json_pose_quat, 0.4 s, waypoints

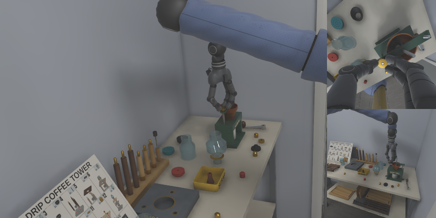R 424 -847 987, -1 0 -100, -85 -53 1, 17, tips 0 -20 176, 15 20 178, -15 21 178. Base. Camera 506 687 1620, 11 -92 -37, -99 -6 -13
{"arm": {"position": [0.424, -0.847, 0.987], "rotation": [0.004, 0.874, -0.485, -0.005], "gripper": 0.017, "thumb": [0.000, -0.020, 0.176], "index": [0.015, 0.020, 0.178], "middle": [-0.015, 0.021, 0.178]}, "base": [0.000, 0.000, 0.000]}

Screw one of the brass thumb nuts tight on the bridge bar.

{"arm": {"position": [0.423, -0.848, 0.987], "rotation": [0.004, 0.628, -0.778, -0.004], "gripper": 0.002, "thumb": [0.000, -0.011, 0.173], "index": [0.015, 0.014, 0.176], "middle": [-0.015, 0.013, 0.176]}}
